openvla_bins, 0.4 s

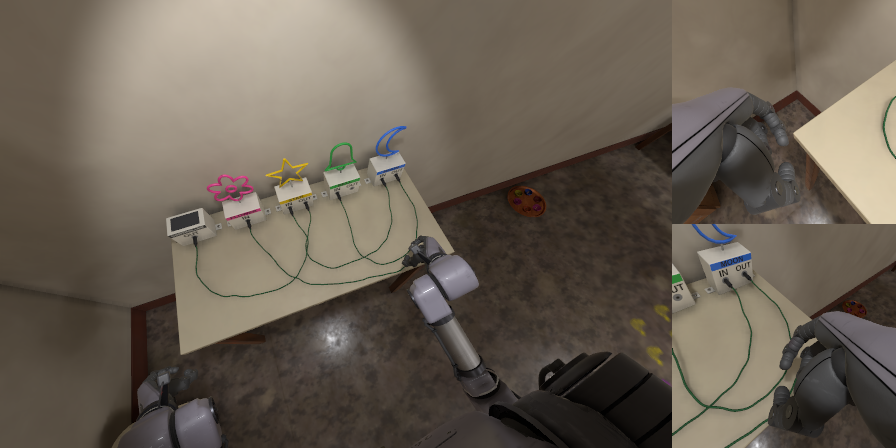R 210 89 727, -44 28 85, 62 -59 51, 9, tips 16 30 108, 22 64 109, 5 43 74, -11 40 66, -27 38 59. L -366 354 599, 16 1 99, 98 -14 -15, 9, tips 16 -29 108, 22 -63 110, 5 -43 74, -11 -40 66, -27 -38 60. Base. Head -27 64. Camera 832, 0 -44 -90

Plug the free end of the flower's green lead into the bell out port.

128 128 128 128 128 128 24 128 128 128 128 128 128 128 128 128 128 128 128 128 128 128 128 128 128 128 128 128 25 128 128 128 128 128 128 128 128 128 128 128 128 128 128 128 112 86 116 128 128
